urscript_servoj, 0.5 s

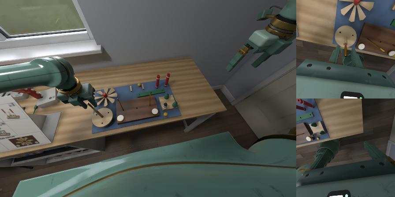R joints 54 85 -28 115 150 -140 84, 360 -442 347, -1 1 -100, 0 -100 -1, 110. L joints 98 51 -104 121 113 -94 100, 399 209 198, -1 0 -100, 0 -100 0, 34. Torso joints 339. Base. Camera 132 -14 610, 51 -11 -85, -21 -98 0
servoj([0.9367, 1.4848, -0.4812, 2.0154, 2.6190, -2.4475, 1.4598]) # right
rq_move(0) # right
servoj([1.7167, 0.8854, -1.8178, 2.1188, 1.9654, -1.6434, 1.7367]) # left
rq_move(176) # left
set_torso([0.339])
set_base([0.000, 0.000, 0.0000])

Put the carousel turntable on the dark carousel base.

servoj([1.7147, 0.8896, -1.8166, 2.1264, 1.9514, -1.6382, 1.7397]) # left
rq_move(255) # left
